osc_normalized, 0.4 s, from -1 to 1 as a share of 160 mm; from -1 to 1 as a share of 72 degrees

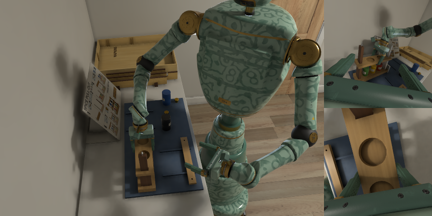R 443 -260 165, 20 17 -97, 63 -78 -1, 80. L 454 20 330, 0 -99 -11, -100 0 -1, 110. Base. Camera 1071 305 1250, -58 -41 -70, -55 84 -3

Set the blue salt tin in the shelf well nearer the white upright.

[0.000, 0.001, -0.003, 0.000, 0.001, -0.003, -0.74, 0.000, 0.000, 0.000, 0.000, 0.000, 0.000, -1.00, 0.000, 0.000, 0.000]
